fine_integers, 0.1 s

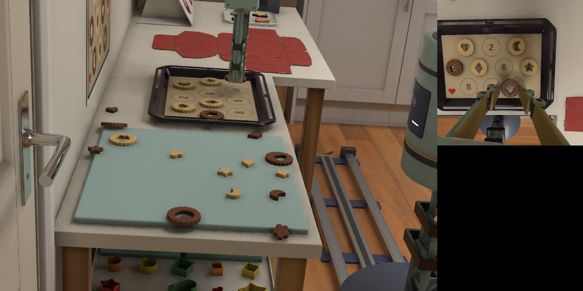R 567 -137 863, 1 2 -100, -14 -99 -2, 55. Camera 685 1638 1399, -4 -92 -39, -100 2 7
56668,-13675,86319,-31174,2211,-82,5471

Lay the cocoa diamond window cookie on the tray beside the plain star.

56301,-15640,84819,-31338,2358,57,5287
